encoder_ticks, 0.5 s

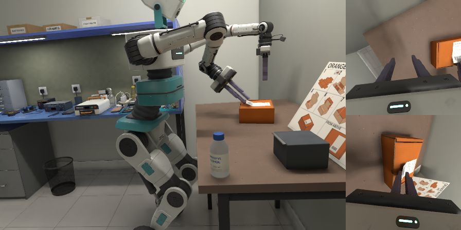R joints 104 -6 -115 111 -120 98 37, 454 -10 92, 72 -26 -64, 67 0 75, 12. L joints 113 37 -113 76 -70 86 33, 549 259 160, 0 0 -100, -3 -100 0, 60. Torso joints 270. Base. Camera 492 -1135 303, -32 92 -23, 95 31 -8
3231,1982,736,3309,680,3157,2464,12,3330,2471,762,2913,1247,3027,2420,60,270,0,0,2048

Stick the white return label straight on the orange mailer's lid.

3229,1983,735,3307,679,3155,2461,14,3330,2471,762,2913,1247,3027,2419,60,270,0,0,2048
